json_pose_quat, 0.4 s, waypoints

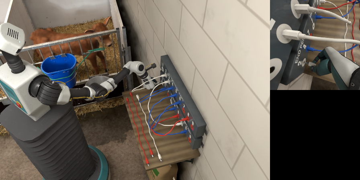R 658 -370 80, 72 -1 -69, -53 -65 -55, 3, tips 16 34 125, 16 58 126, 7 45 63, -10 43 56, -22 42 51. Base. Camera -338 -1050 1350, 50 45 -74, 62 -79 -5
{"arm": {"position": [0.658, -0.370, 0.080], "rotation": [0.159, -0.833, 0.389, -0.359], "gripper": 0.003, "thumb": [0.016, 0.034, 0.125], "index": [0.016, 0.058, 0.126], "middle": [0.007, 0.045, 0.063], "ring": [-0.010, 0.043, 0.056], "little": [-0.022, 0.042, 0.051]}, "base": [0.000, 0.000, 0.000]}

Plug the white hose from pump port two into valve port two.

{"arm": {"position": [0.670, -0.380, 0.082], "rotation": [0.171, -0.831, 0.394, -0.352], "gripper": 0.000, "thumb": [0.018, 0.053, 0.118], "index": [0.019, 0.040, 0.119], "ring": [-0.011, 0.042, 0.056], "little": [-0.021, 0.041, 0.052]}, "base": [0.000, 0.000, 0.001]}
